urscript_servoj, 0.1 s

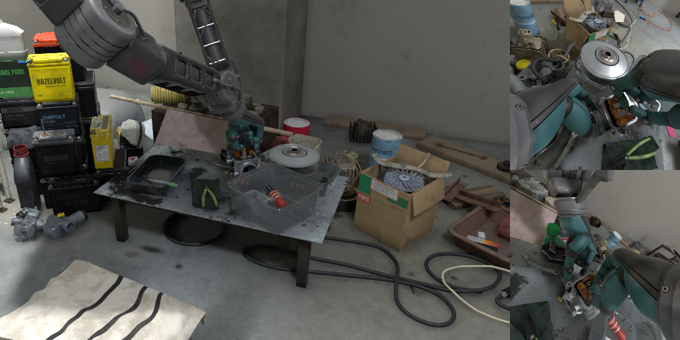R joints 37 16 -82 65 28 -28 24, 489 17 98, 1 0 -100, 71 70 0, 0, tips 18 37 106, 19 54 108, 7 44 68, -10 41 60. L joints 58 15 -137 51 57 10 116, 478 63 58, -28 -70 -66, -89 -8 46, 17, tips 15 -24 125, 15 -69 125, 7 -43 68, -10 -41 61. Torso joints 10. Base. Camera 459 -1126 639, 4 89 -46, 100 -4 2
servoj([0.6484, 0.2758, -1.4370, 1.1293, 0.4869, -0.4858, 0.4240]) # right
rq_move(255) # right
set_thumb([0.018, 0.037, 0.106]) # right
set_index([0.019, 0.054, 0.108]) # right
set_middle([0.007, 0.044, 0.068]) # right
set_ring([-0.010, 0.041, 0.060]) # right
servoj([1.0061, 0.2542, -2.3928, 0.8987, 0.9890, 0.1676, 2.0270]) # left
rq_move(210) # left
set_thumb([0.015, -0.024, 0.125]) # left
set_index([0.015, -0.069, 0.125]) # left
set_middle([0.007, -0.043, 0.068]) # left
set_ring([-0.010, -0.041, 0.061]) # left
set_torso([0.010])
set_base([0.000, 0.000, 0.0000])

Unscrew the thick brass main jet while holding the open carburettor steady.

servoj([0.7788, 0.2729, -1.6259, 1.0731, 0.8842, -0.3704, 0.0946]) # right
set_thumb([0.018, 0.044, 0.103]) # right
set_index([0.020, 0.046, 0.103]) # right
set_middle([0.007, 0.044, 0.067]) # right
set_ring([-0.010, 0.041, 0.059]) # right
servoj([1.0079, 0.2647, -2.3844, 0.9121, 0.9881, 0.1615, 2.0161]) # left
rq_move(249) # left
set_thumb([0.014, -0.028, 0.124]) # left
set_index([0.015, -0.066, 0.124]) # left
set_torso([0.009])
set_base([0.000, 0.000, -0.0001])
